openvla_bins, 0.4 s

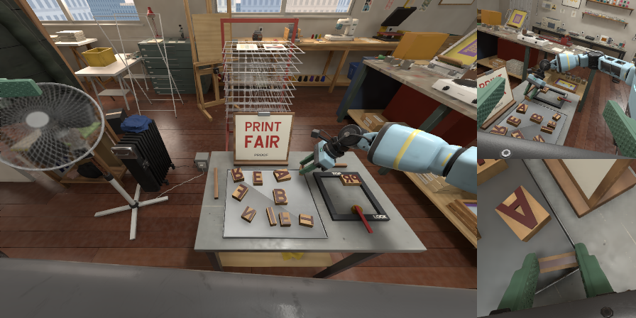R 267 33 657, -49 49 72, 31 -67 67, 41. L -277 -58 181, 95 -17 26, 30 68 -67, 110. Base. Camera 543, 0 -71 -71

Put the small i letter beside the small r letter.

185 119 99 127 106 108 75 128 128 128 128 128 128 255 128 128 128
